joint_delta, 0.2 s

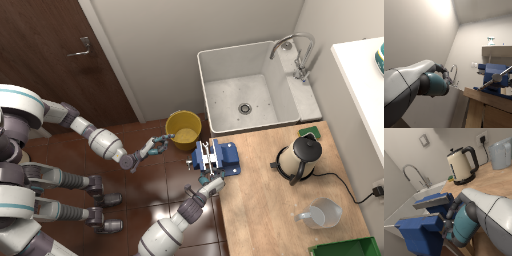R joints 57 38 -47 92 -112 31 -129, 800 -52 933, 3 84 -54, 100 -4 -1, 0, tips 24 42 133, 28 69 136, 9 56 79. L joints 16 26 -43 101 -95 -64 156, 611 131 825, 97 -19 -18, -26 -68 -69, 0, tips 45 -96 117, 40 -136 150, 8 -50 80. Torso joints 510. Camera 729 -446 2256, 1 43 -90, 99 -14 -6

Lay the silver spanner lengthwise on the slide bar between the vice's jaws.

R501501501502499501502502t500498500i500501500m500500500 Lt500500500i500500500m500500500
